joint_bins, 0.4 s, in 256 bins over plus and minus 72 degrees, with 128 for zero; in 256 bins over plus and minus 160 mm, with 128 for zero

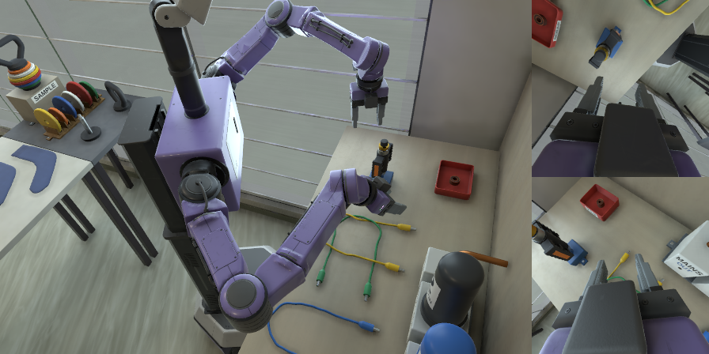R joints 80 72 102 126 -97 -65 53, 543 -199 1025, 64 30 -71, 42 -91 0, 52. L joints 127 16 66 81 -21 -103 -2, 516 40 1108, 0 0 -100, -100 0 0, 60. Torso joints 748. Base. Camera 325 -840 1838, -10 69 -72, 99 0 -14

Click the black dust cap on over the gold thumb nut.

done
